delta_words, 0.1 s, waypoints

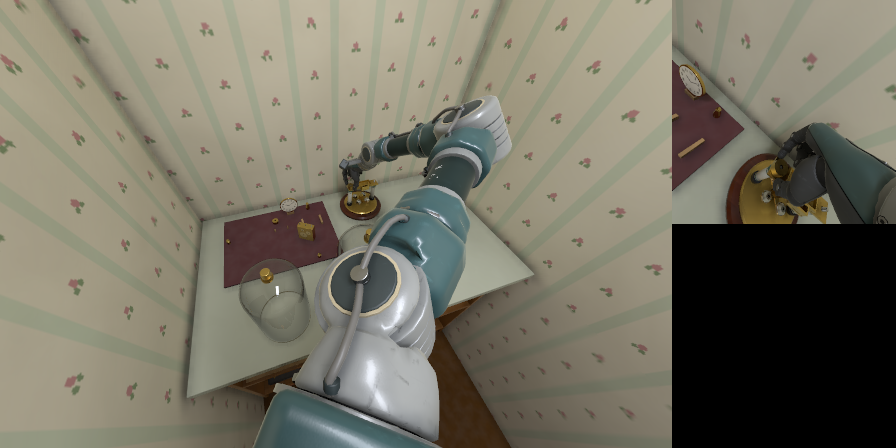R 57 561 692, -1 100 0, -47 0 88, 16, tips 10 26 124, 21 69 125, 7 45 70, -10 41 64, -22 40 57. Base. Head -73 49. Camera 698, 0 75 66, 100 0 0

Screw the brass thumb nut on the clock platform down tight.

R left 1 close 6t489506500i510495500m500500499r500500499l500500500 B500500500
